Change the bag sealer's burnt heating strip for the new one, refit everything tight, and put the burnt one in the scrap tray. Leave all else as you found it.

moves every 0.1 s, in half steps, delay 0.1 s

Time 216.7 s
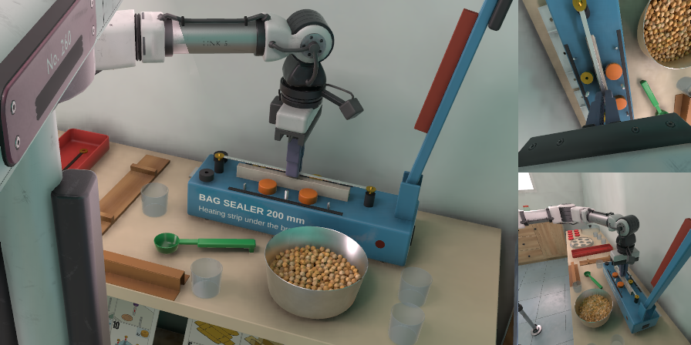C531 R526651500501600501469501405005e436594479

R500508500
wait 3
R500500500500500500510
R500500500500500500509
hold
hold
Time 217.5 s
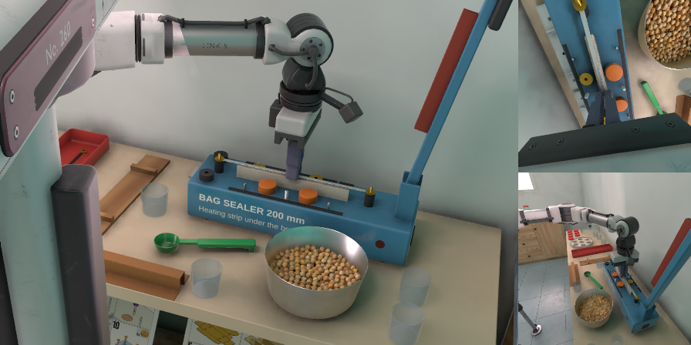C531 R526652500501600501469501405005e436593479

hold
hold
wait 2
R500488500500498500500
R498478501500492500519
R491472508500470500500
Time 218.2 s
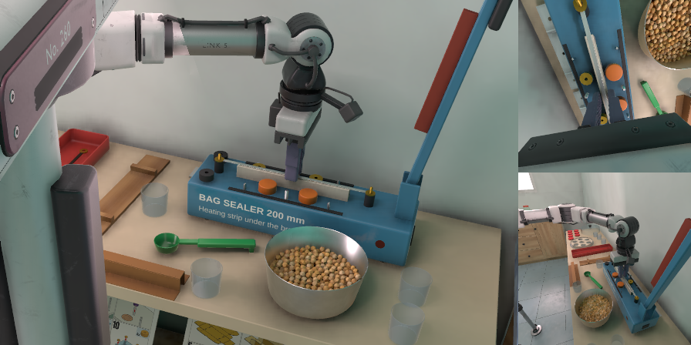C531 R525650500501600501470501405014e436592479

R482472512500446500500
R475478517500424500500e483484501
R472486520500410500500e477488500
R471488521499404498500e474492500
R470490520499402498500e474492500
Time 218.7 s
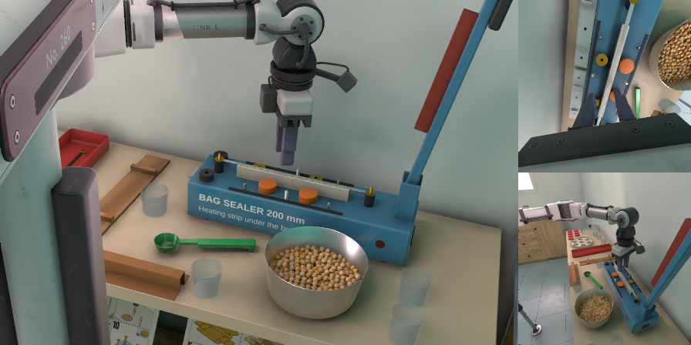C531 R520645505501600501533500406033e431589479

R470492520500402500500e477496500
R471494521500406500500e480498501
R477506516500422500500e482502500
R482516512500442500500e487506500
R491522508500468500500e496510501
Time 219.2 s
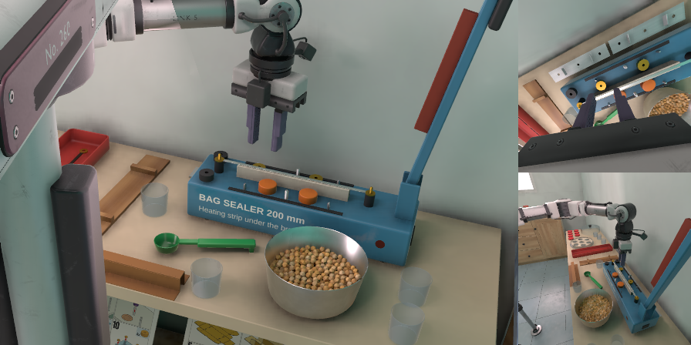C531 R513644509501600500590499456033e426589479

R497524503500488500500e494510499
R500516500
R500506500
hold
hold
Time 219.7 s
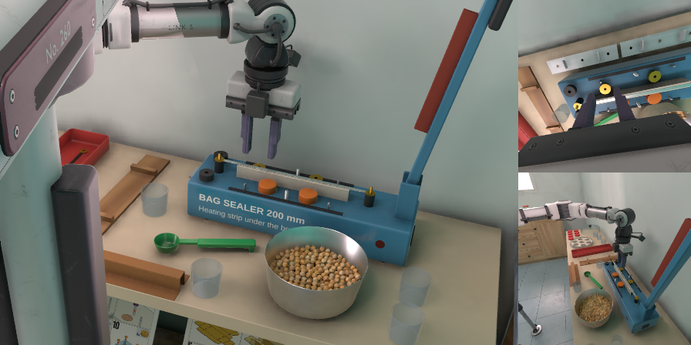C531 R512648510501600500595499469033e425591479

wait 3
R500508500
R500516500
R501526502
R501532502
R502530499
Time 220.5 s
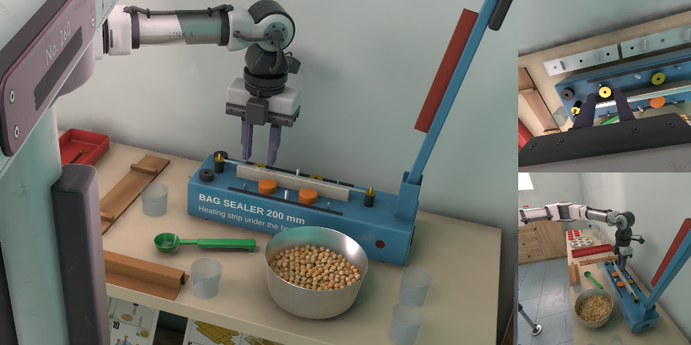C531 R512653511501600500595499469033e426594479

R502522499
R500510500
hold
R500500500500500500467
hold
hold
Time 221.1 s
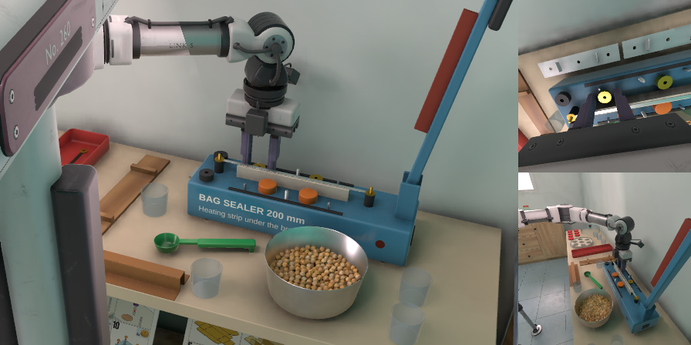C531 R512656510501600500595499469033e426595479

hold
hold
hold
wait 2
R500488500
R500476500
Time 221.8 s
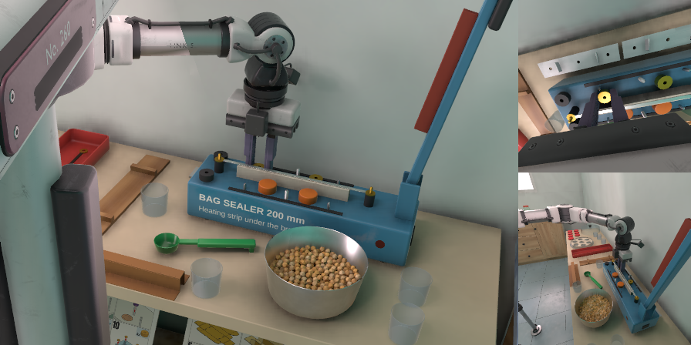C531 R512656510501600500595499469021e426595479

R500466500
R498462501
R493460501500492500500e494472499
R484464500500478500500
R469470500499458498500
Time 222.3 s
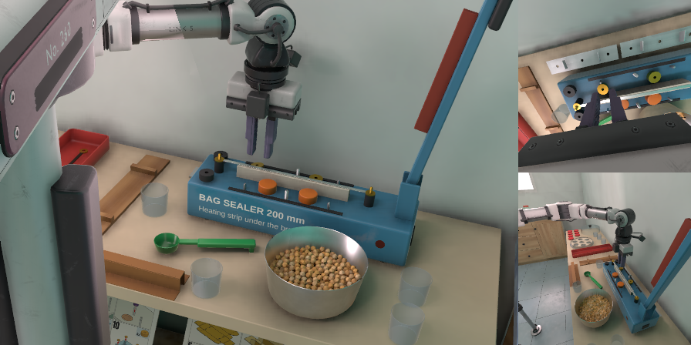C531 R511646511501600501596499474003e424590479

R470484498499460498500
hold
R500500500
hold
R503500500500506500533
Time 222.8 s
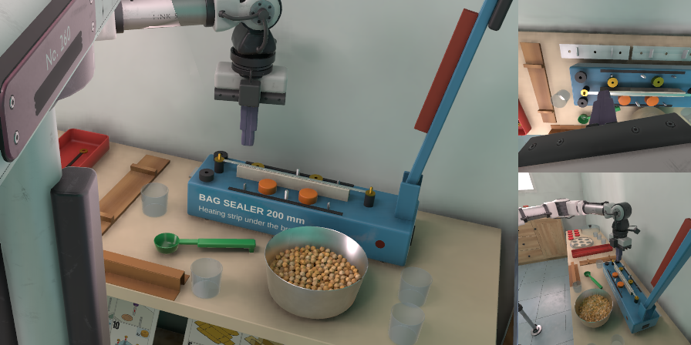C531 R507643510502600500600498494000e420589479

R507502502500518500500
R513508503500528500500
R515514503500534500500
R513518503500530500500
R507522502
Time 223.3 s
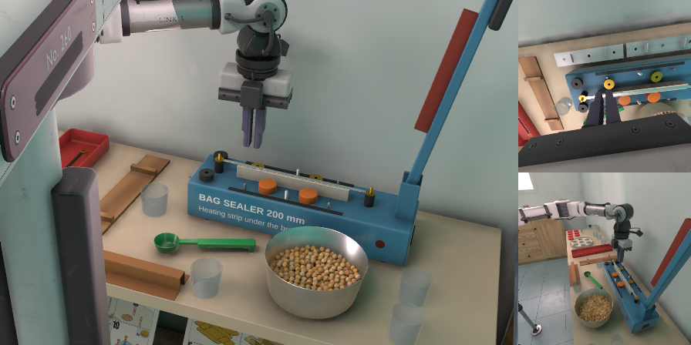C531 R509645511502600500597498476013e423591479

R503518500
hold
hold
hold
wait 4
R502508499
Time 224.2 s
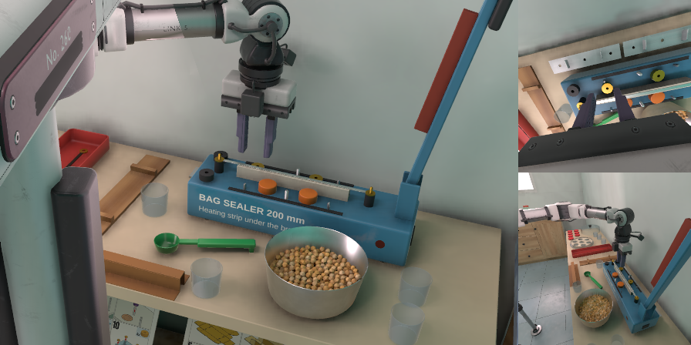C531 R510648511502600500595498470033e424593479

R504516499503500500500e503502500
R506526501e506504501
R507532499
R504530499
R500522500
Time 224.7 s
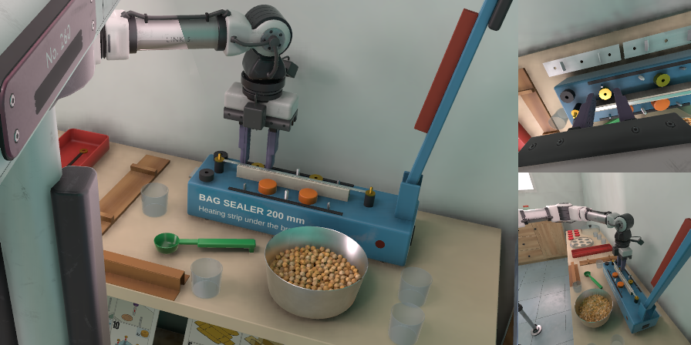C531 R511655511502600501595499469033e425595479

R500510500
hold
hold
R500500500500502500467
hold
hold
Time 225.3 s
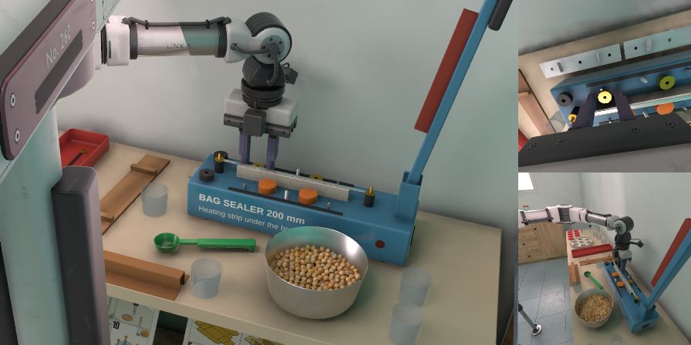C531 R511656511502600501595499469033e425596479

hold
hold
hold
hold
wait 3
R500488500
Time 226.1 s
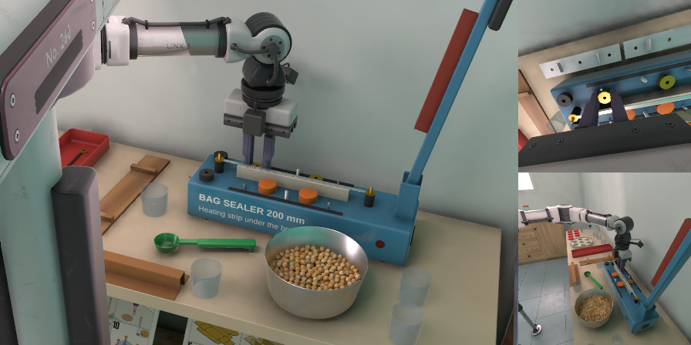C531 R511656511502600501595499469020e425596479

R500476500
R500466500
R498462501500498500500
R493460501500490500500e494474499
R486462499500478500500
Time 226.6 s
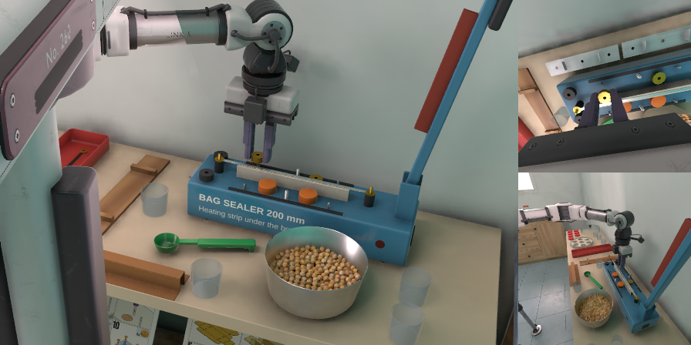C531 R511650511502600501595499469020e425593479

R470470498500458500500
R455478498497438500500
R448484499499428498500e448488493
R448488499500428500500e450488492
R458498498500442500500e461494493
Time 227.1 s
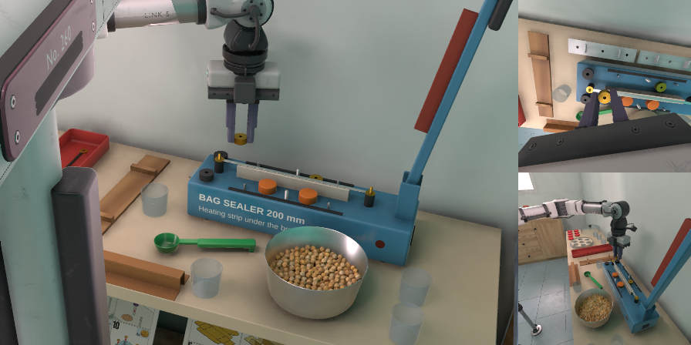C531 R500642511502600501598498520020e413588478

R473508499499460498500
R486518499498478501500
R494520499498492501500
R500512500500498500500
R500504500
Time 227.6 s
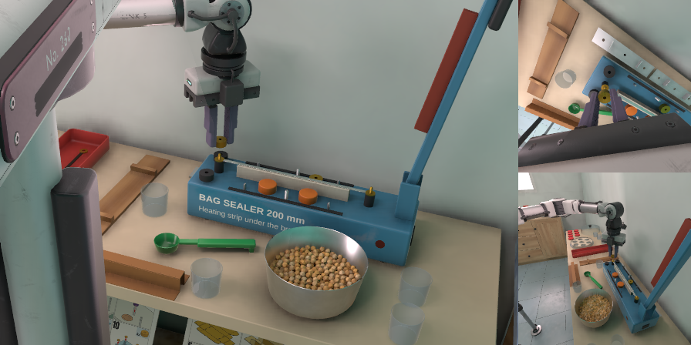C531 R495645510501600501589498545020e410590477

hold
hold
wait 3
R501506502
R500514503
R500518500
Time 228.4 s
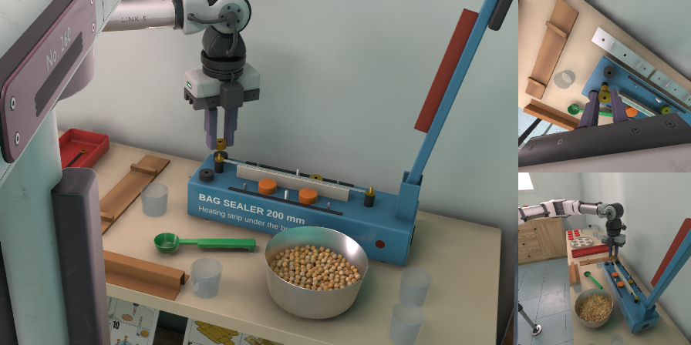C531 R495646511502600501589498545020e410591477

R500516500
R500514500
R500512500
R500508500
hold
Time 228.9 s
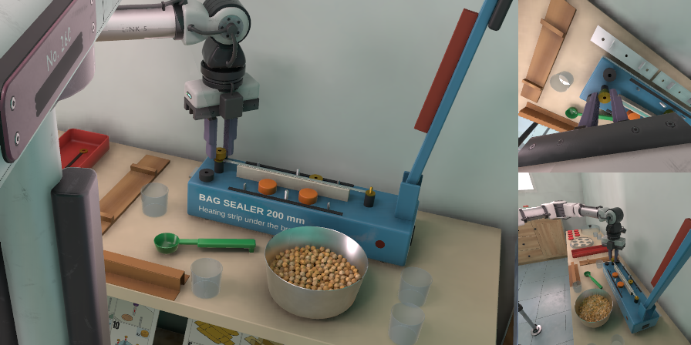C531 R495650511502600501589498545020e410592477

hold
R500504500500522500500
R500504500500548500500e500500500
R500504500500576500500
R500504500500598500500e498500501
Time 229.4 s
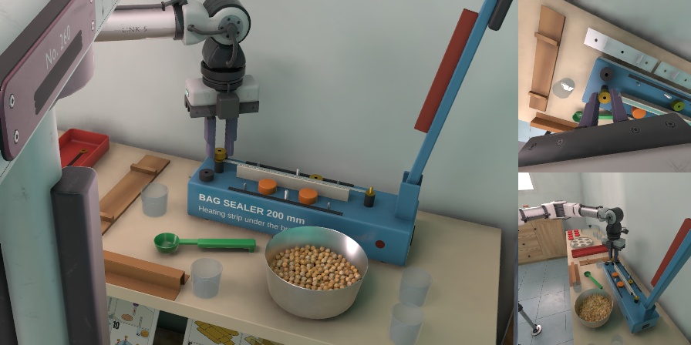C531 R495650511502600501599498514020e410593477

R500504500500608500500
R500504500500608500500e501500502
R500504500501608502500
R500504500501610502500e501500502
R498504501498610501500
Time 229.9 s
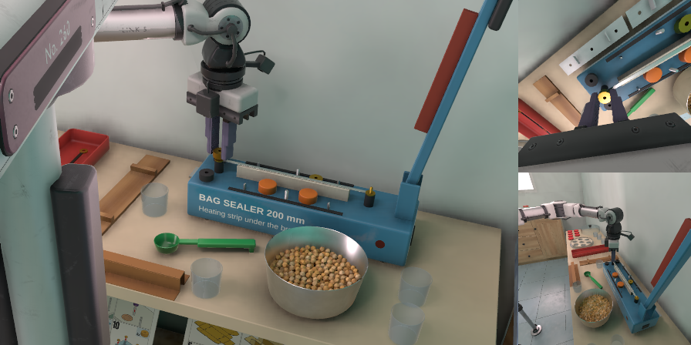C531 R495650511502600501564499423020e410593477

R498504501498608501500e501500502
R498504501501608502500
R498504501501610502500e498500501
R498504501501610502500
R498504501501608502500e501498502
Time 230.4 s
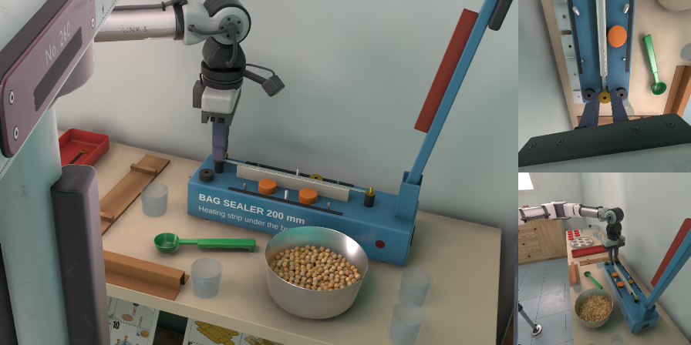C531 R495650510502600500468501405020e410593477

R498504501501608502500
R498504501500608500500e498498501
R498504501500610500500
R498504501501610502500e501500502
R498504501501608502500
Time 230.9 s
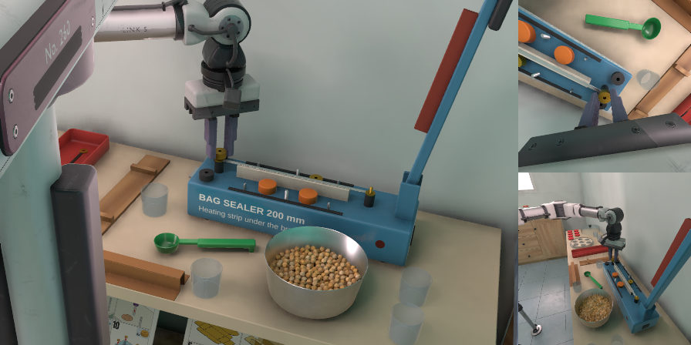C531 R495650510502600500405502468020e410593477

R498504501500608500500e498500501
R498504501500610500500
R498504501501606502500e501500502
R498504501501586502500
R498504501500562500500
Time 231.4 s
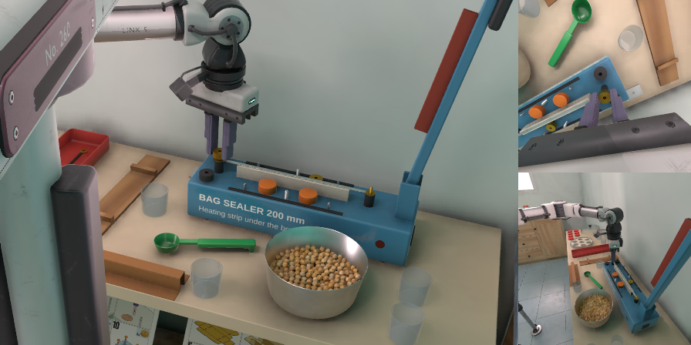C531 R495650510502600501425501566020e410593477

R498504501500534500500
hold
hold
R500504503501498502510
R498504501501492502509
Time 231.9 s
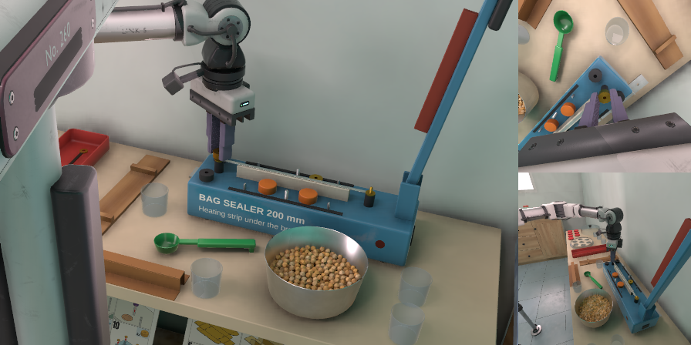C531 R495650510501600501436500576020e410593477

R498504501500468500500e501494502
R500502500500442500500
R502498499500416500500e501498502
R502500499500398500500
R501500502500392500500e501498502
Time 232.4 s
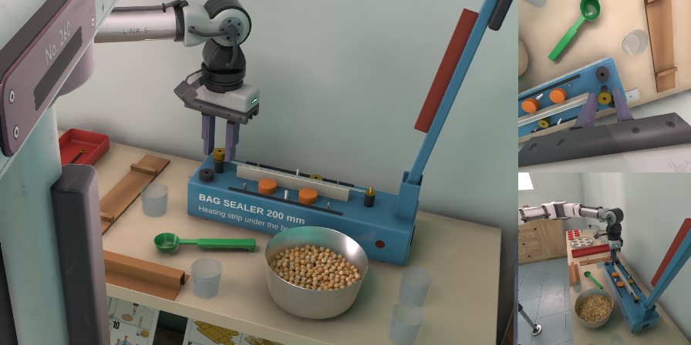C531 R495650510501600501403501526029e410593478

R500500500500390500500
R500498500502390499500e498498501
R500500500502390499500
R498500501500390500500e498498501
R500500500499390498500
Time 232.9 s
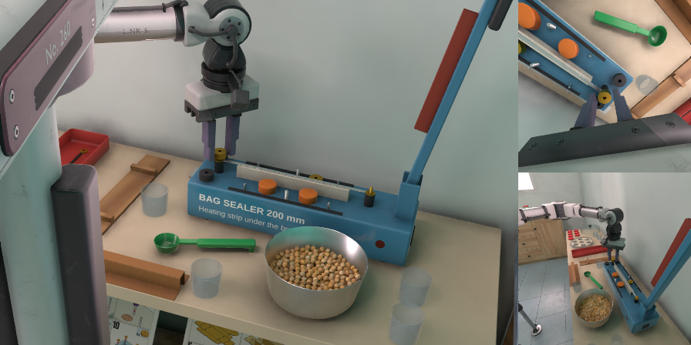C531 R495650511501600500429501430029e410593478

R500498500500390500500e498498501
R500500500500390500500e500494503
R500500500500390500500
R500500500500390500500
R500500500502388499500
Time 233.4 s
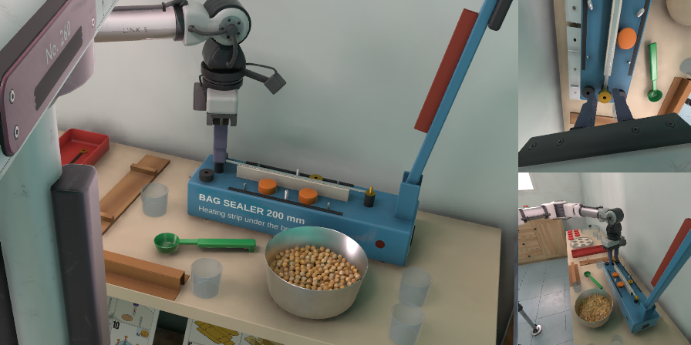C531 R495650511501600500525500403029e410593477

R500500500502388499500e498494501
R500500500499390498500
R500498500499390498500
R500500500500390500500
R500500500500390500500
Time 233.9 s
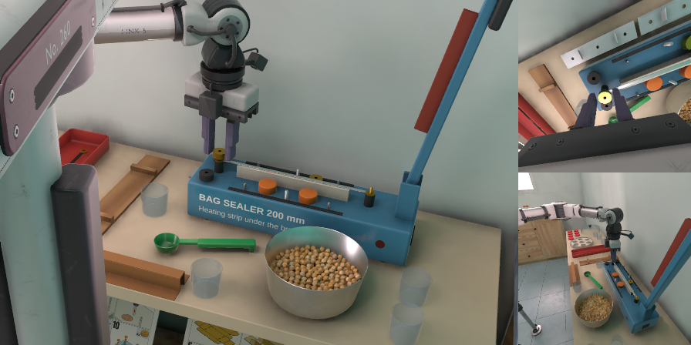C531 R495650511502600501593499463029e409594477

R500500500500390500500
R500500500500390500500
R500500500500390500500
R500500500502390499500
R500500500502390499500
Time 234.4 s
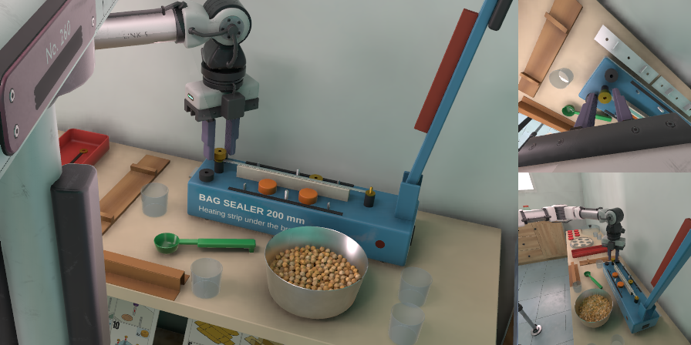C531 R495650511501600501572498569029e410598477

R500500500499392498500
R500500500499408498500
R500500500500428500480
R500500500500454500500
hold
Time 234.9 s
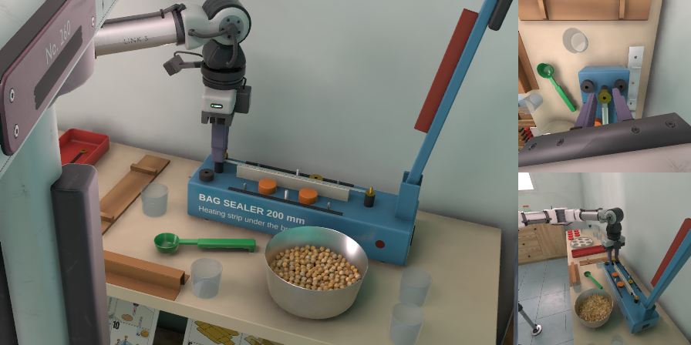C531 R495650511501600501504499600024e411602477

R500500500500520500500
R498500501501556502500
R498500501501584502500
R500500500500602500500
R500500500500610500500
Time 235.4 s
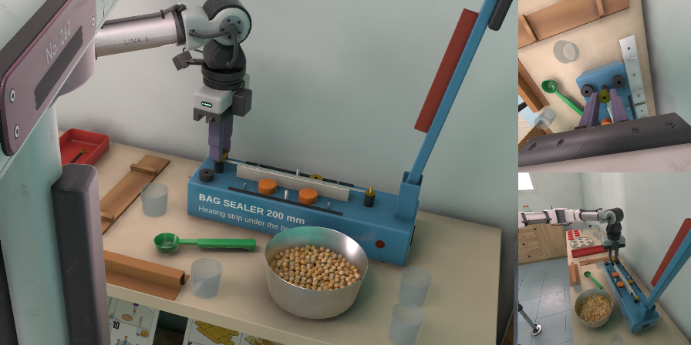C531 R495650511502600501557498582020e410602477

R500500500500610500500
R500500500500610500500
R500500500501610502500
R500500500501610502500
R500500500500610500500
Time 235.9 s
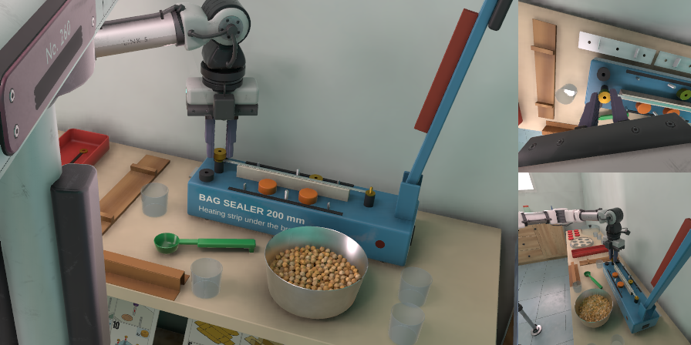C531 R495650511502600501600498503020e410602477

R500500500500612500500
R500500500501612502500
R500500500501610502500
R500500500501610502500
R500500500501610502500
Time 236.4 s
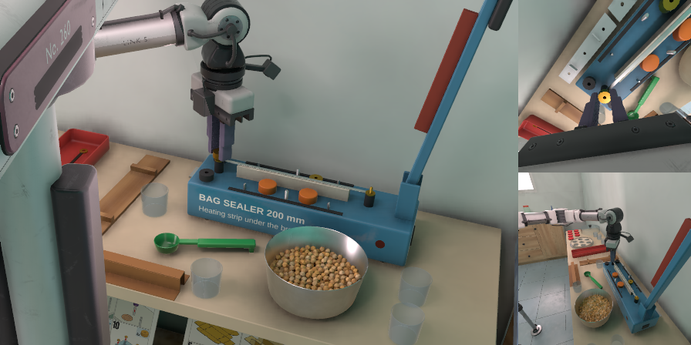C531 R495650511502600500553499415020e410602477

R500500500501610502500
R500500500501610502500
R500500500501610502500e493422503
R498500501501610502500
R498500501501610502500e498472501
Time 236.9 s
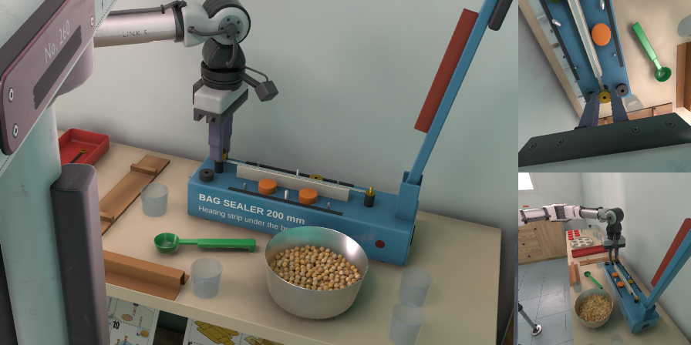C531 R495650511502600500444501417020e410593478

R500500500501612502500
R500500500500612500500e501498502
R500500500500610500500
R498500501500610500500e501498502
R498500501501610502500
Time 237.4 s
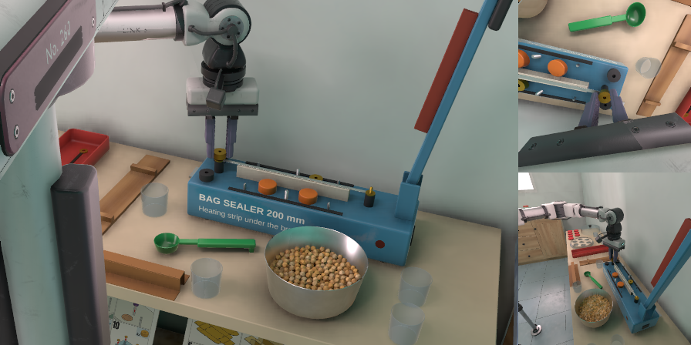C531 R495650511501600500400501507020e410593477

R500500500501608502500e501498502
R500500500501594502500
R500500500501574502510
R498500501501548502509
R498500501500524500500
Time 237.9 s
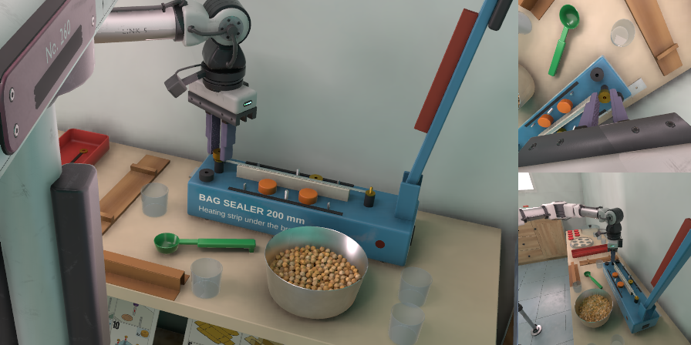C531 R495650511501600501433500574030e410593477

R500500500500508500500e501494502
Re501492502
hold
hold
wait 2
R500500500500472500500
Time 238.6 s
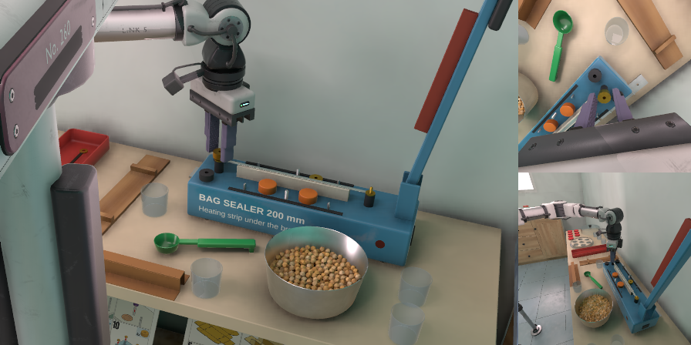C531 R495650511501600501436500577029e410592477

R500500500500438500500
R500500500500414500500e501498502
R500500500500398500500
R500500500500392500500e501498502
R500500500500390500500
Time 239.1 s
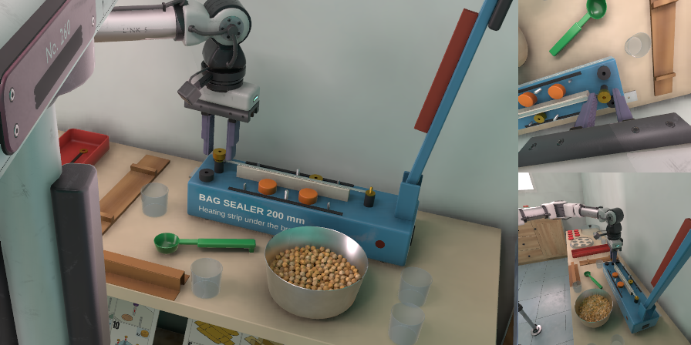C531 R495650511501600501404501527029e410593478

R500500500500390500500e498498501
R500500500499390498500
R500500500500390500500e498498501
R500500500500390500500
R500500500500390500500e498498501
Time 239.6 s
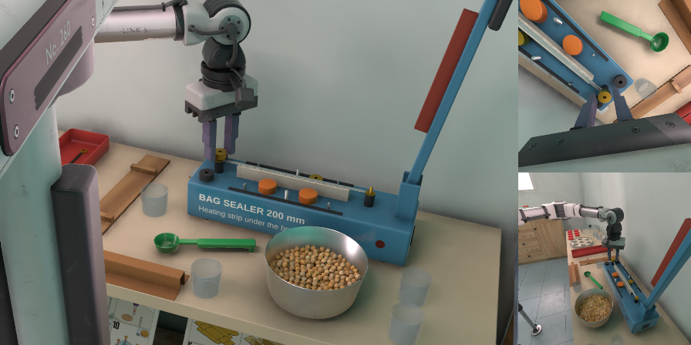C531 R495650511501600500428501431029e410593478

R500500500500388500500
R500500500500388500500e498498501
R500500500502390499500
R500500500500390500500e498498501
R500500500500390500500
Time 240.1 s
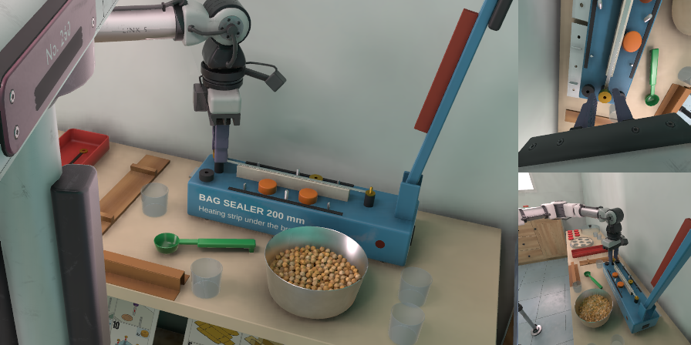C531 R495650511502600501534500406029e410593477

R500500500500390500500e498498501
R500500500500390500500
R500500500500390500500e498498501
R500500500500390497500
R500500500502390499500e498498501
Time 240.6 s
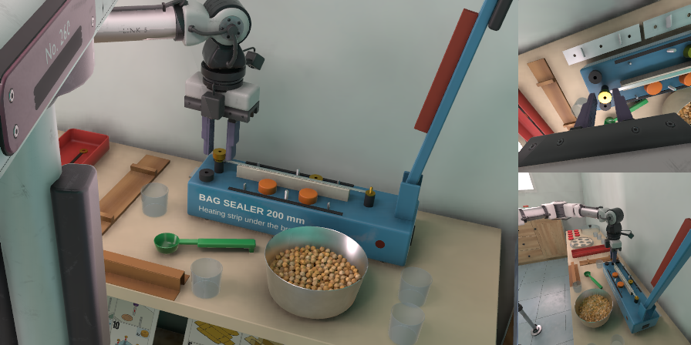C531 R495650511501600501598499482029e409593477

R500500500500390500500
R502500499499390498500
R500500500499390498500
R498500501500390500500
R500500500500392500500
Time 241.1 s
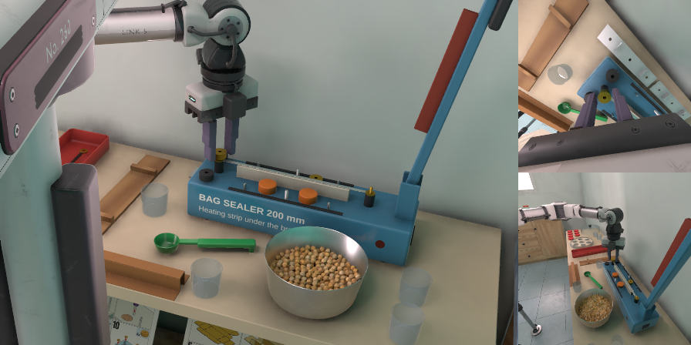C531 R495650511501600501565499576029e410595477

R500500500500406500500e500478503
R500500500500426500480
R500498500502452499500
hold
R500502500500520500500
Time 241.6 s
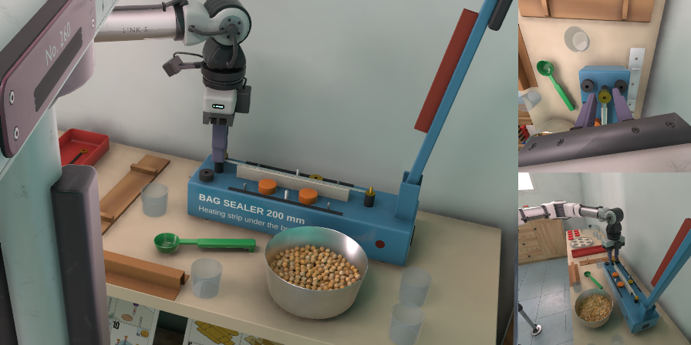C531 R495650511501600501503499600022e409593477

R500500500500556500500
R500500500500584500500
R500502500501602502500
R500500500501610502500
R500500500500610503500
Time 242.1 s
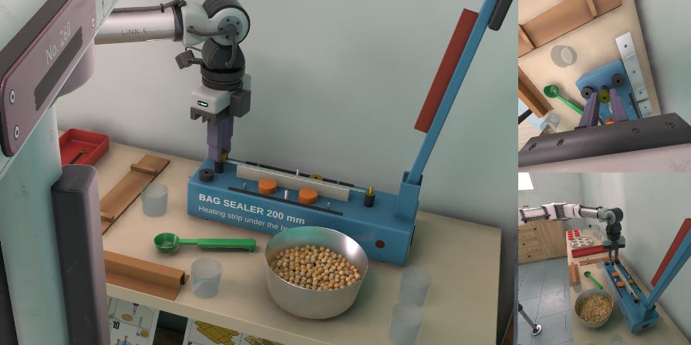C531 R495650511502600501565498576020e409595477

R500502500500610503500e501480502
R500502500500610500500
R500502500500610500500
R500502500500612503500e501498502
R500502500500612503500
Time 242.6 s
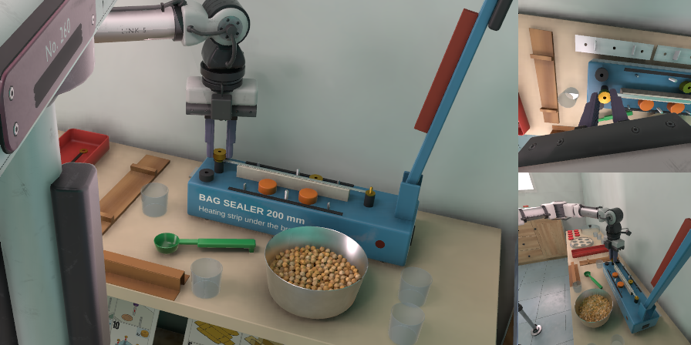C531 R495650511502600501598498482020e409593477

R500502500501610502500
R500502500501610502500e501496502
R500502500501610502500
R498502501501610502500e501498502
R498500501501610502500
